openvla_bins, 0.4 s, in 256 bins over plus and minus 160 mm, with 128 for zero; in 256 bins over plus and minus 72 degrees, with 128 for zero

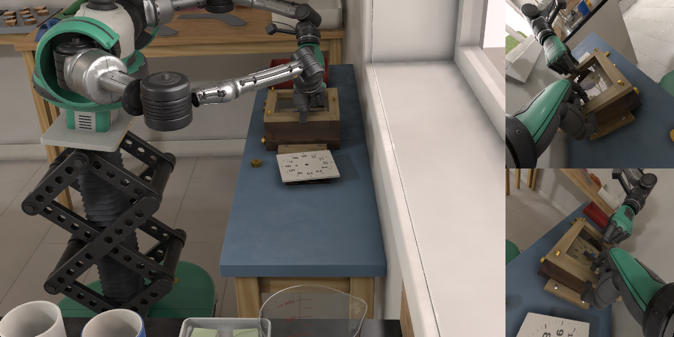R 124 -121 1542, 7 82 57, 7 -58 81, 10, tips 17 29 107, 18 63 109, 6 44 67, -10 40 59, -21 40 54. L 137 -193 1680, 6 93 36, 9 -36 93, 10, tips 17 -28 107, 18 -63 108, 7 -43 68, -10 -40 61, -21 -40 55. Base. Camera 1552, -7 -88 -47

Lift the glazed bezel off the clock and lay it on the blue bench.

127 126 127 128 128 128 0 128 128 128 128 128 128 128 128 126 128 129 126 127 129 126 127 126 127 128 128 128 0 128 128 128 128 128 128 128 128 125 128 127 126 127 128 126 128 128 128
